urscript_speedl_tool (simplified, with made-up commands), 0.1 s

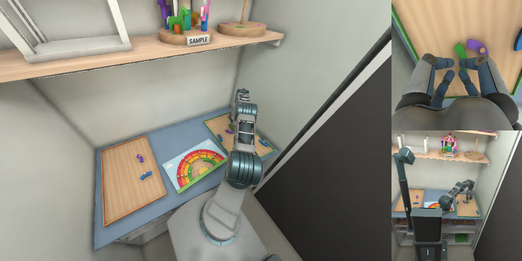R 319 726 767, 5 100 1, -88 4 47, 21, tips 0 -21 156, 20 0 156, 0 19 156, -20 0 155. Base. Camera 788, 0 73 69, 100 0 0

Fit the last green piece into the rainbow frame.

speedl(in_tool([0.036, 0.020, 0.002, -0.19, 0.06, -0.17]), a=5)
rq_move(229)
set_thumb([0.000, -0.067, 0.043])
set_index([0.116, 0.000, 0.063])
set_middle([0.000, 0.117, 0.063])
set_ring([-0.100, 0.000, 0.062])
set_base([0.000, 0.000, 0.00])
